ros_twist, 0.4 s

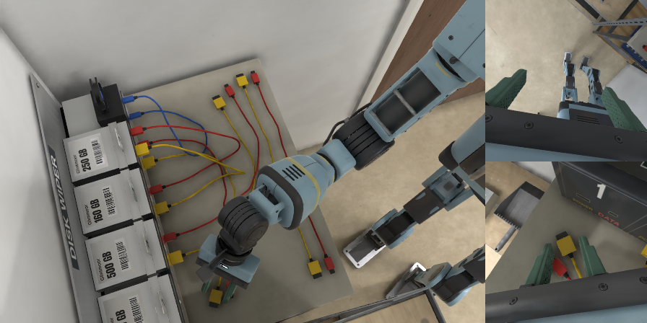R 578 -274 34, 53 21 -82, 37 -93 1, 38. L 292 199 385, 0 0 -100, 0 -100 0, 110. Camera 599 -167 1030, -23 -27 -93, -75 66 0

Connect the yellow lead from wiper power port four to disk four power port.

right_twist: {linear: {x: 0.010, y: 0.008, z: -0.037}, angular: {x: -0.01, y: -0.01, z: -0.35}}
right_gripper: {position: 0.038}
left_twist: {linear: {x: 0.000, y: 0.000, z: 0.000}, angular: {x: 0.00, y: 0.00, z: 0.00}}
left_gripper: {position: 0.110}
